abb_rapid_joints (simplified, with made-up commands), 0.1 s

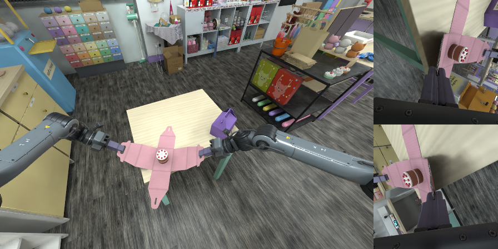R joints 82 54 -99 100 -33 19 -28, 531 -118 85, 14 75 -64, -12 -63 -76, 2. L joints 93 35 -122 48 -53 70 -72, 603 275 88, -13 -75 -64, -12 -63 77, 4. Torso joints 321. Base. Camera 236 -9 670, 64 -8 -77, -12 -99 0
T_ROB_R: MoveAbsJ [82.2,53.6,-98.6,100.4,-33.3,19.4,-28.0], v10, fine, tool0;
T_ROB_R: g_MoveTo 1.7;
T_ROB_L: MoveAbsJ [92.6,35.3,-121.6,48.1,-53.2,70.4,-72.1], v10, fine, tool0;
T_ROB_L: g_MoveTo 4.1;
Set_torso [321.1];
Set_base [0.0,0.0,0.0];

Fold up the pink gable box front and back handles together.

T_ROB_R: MoveAbsJ [82.2,53.5,-98.0,100.4,-33.0,19.8,-27.4], v60, fine, tool0;
T_ROB_R: g_MoveTo 0.2;
T_ROB_L: MoveAbsJ [93.0,35.6,-121.1,48.8,-53.7,70.8,-71.6], v80, fine, tool0;
T_ROB_L: g_MoveTo 1.1;
Set_base [0.1,-0.2,0.0];
